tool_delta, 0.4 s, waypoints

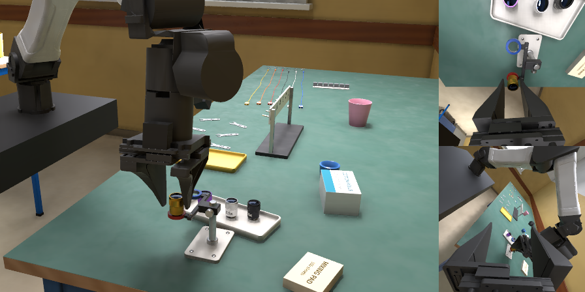R -269 124 466, 33 16 93, 71 -69 -13, 75. L -52 280 546, -4 99 -16, 98 0 -21, 30. Camera 360, 1 35 94, 100 -2 0

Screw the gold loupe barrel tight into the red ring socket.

R500500500500500500500 L501498498483501401499
